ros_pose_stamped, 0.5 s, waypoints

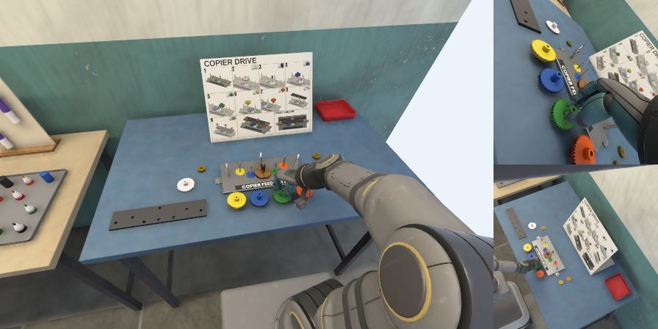R 390 -24 38, 6 0 -100, 86 51 5, 8, tips 13 28 104, 20 48 105, 5 49 105. Base. Head -9 47. Camera 18 146 574, 68 -11 -73, -16 -99 0
pose: {position: {x: 0.3904, y: -0.0239, z: 0.0376}, orientation: {x: 0.496, y: 0.868, z: 0.012, w: 0.025}}
gripper: {position: 0.0078}
thumb: {thumb_x: 0.0132, thumb_y: 0.0278, thumb_z: 0.1041}
index: {index_x: 0.0199, index_y: 0.0477, index_z: 0.1050}
middle: {middle_x: 0.0048, middle_y: 0.0486, middle_z: 0.1053}
base: {forward: 0.0000, left: 0.0000, turn_left: 0.000}
head: {pan: -0.161, tilt: 0.814}

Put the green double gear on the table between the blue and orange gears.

pose: {position: {x: 0.3900, y: -0.0242, z: 0.0375}, orientation: {x: 0.511, y: 0.859, z: 0.012, w: 0.026}}
gripper: {position: 0.0110}
thumb: {thumb_x: 0.0131, thumb_y: 0.0256, thumb_z: 0.1044}
index: {index_x: 0.0201, index_y: 0.0490, index_z: 0.1052}
middle: {middle_x: 0.0048, middle_y: 0.0497, middle_z: 0.1054}
base: {forward: 0.0001, left: -0.0007, turn_left: 0.000}
